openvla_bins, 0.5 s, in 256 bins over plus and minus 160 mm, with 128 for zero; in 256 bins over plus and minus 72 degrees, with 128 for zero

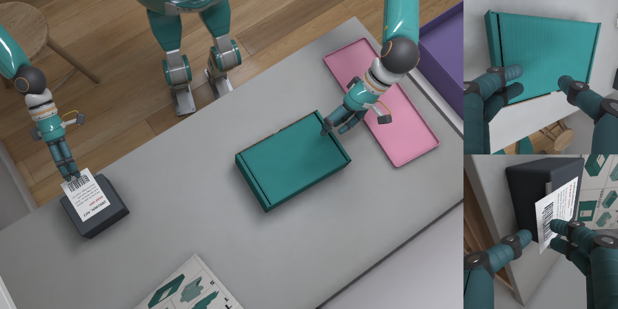R -397 43 1073, 29 90 32, 34 21 -92, 20, tips 0 -19 145, 12 18 147, -12 18 146. L 242 -63 1029, -40 57 72, -76 24 -61, 38, tips 0 28 146, 12 -27 146, -12 -27 147. Base. Camera 1948, 1 -29 -96

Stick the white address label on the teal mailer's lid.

135 137 126 127 128 128 39 128 128 128 128 128 128 128 128 128 128 128 128 128 128 128 42 128 122 128 128 134 128 128 134 128 128 128 128
